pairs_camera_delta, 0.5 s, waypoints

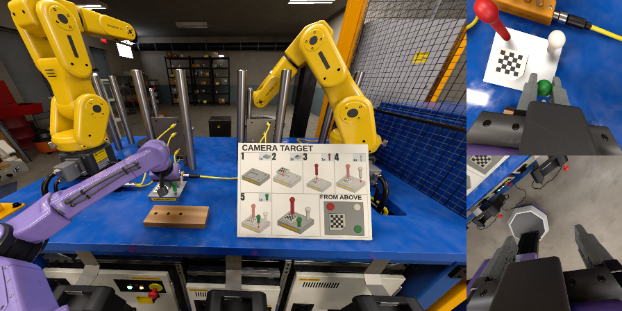R 405 81 194, 0 90 44, 91 18 -37, 94. L -241 116 632, -3 57 82, 100 -3 6, 23. Base. Camera 1354, 0 -90 -44

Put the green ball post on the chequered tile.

L: position x=+0 y=+16 z=+8 grip=-23 | base forward=+0 left=+0 turn_left=+0.0
